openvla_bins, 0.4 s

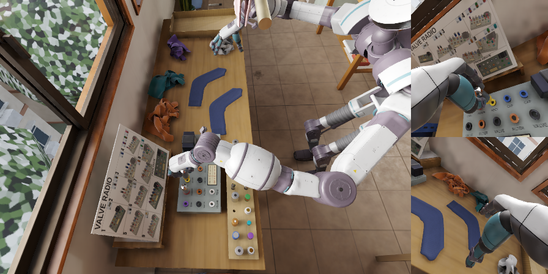R 125 -479 1221, 7 51 86, -100 7 4, 119, tips 21 -14 152, 30 130 154, 6 130 155. L -94 151 972, 7 51 86, 98 -18 2, 23, tips 22 -36 152, 33 -79 154, 9 -79 154. Base. Camera 1867, -7 -51 -86

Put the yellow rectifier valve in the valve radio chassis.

128 128 128 128 128 128 255 128 128 128 128 128 128 128 128 128 129 136 143 130 127 129 17 128 128 128 128 128 128 128 128 128 128 128 128
